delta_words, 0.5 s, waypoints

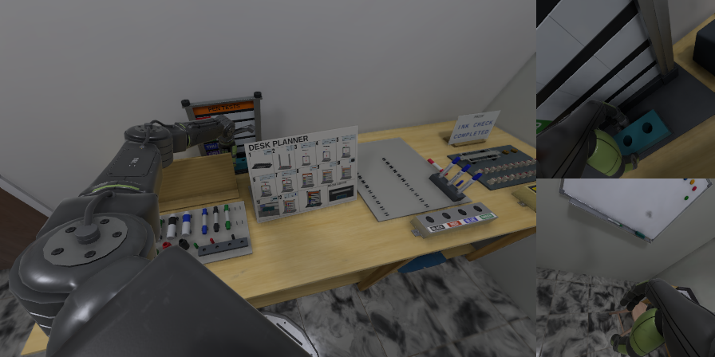R 787 238 -90, 0 100 -1, 93 -1 -36, 46, tips 15 16 124, 24 77 126, 7 77 126, -10 40 66, -22 39 60. L -158 603 649, 6 96 -28, 23 -29 -93, 36, tips 15 -21 124, 23 -72 125, 6 -72 125, -10 -43 56, -22 -42 51. Base. Head 34 48. Camera 654, 0 74 67, 100 0 0

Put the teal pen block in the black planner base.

R right 1 close 1t500500500m500500500l500500500 L down 5 near 2 tipaway 6 tipleft 2 close 15t502479495i499511498m500511497r500500500l500500500 B500500500
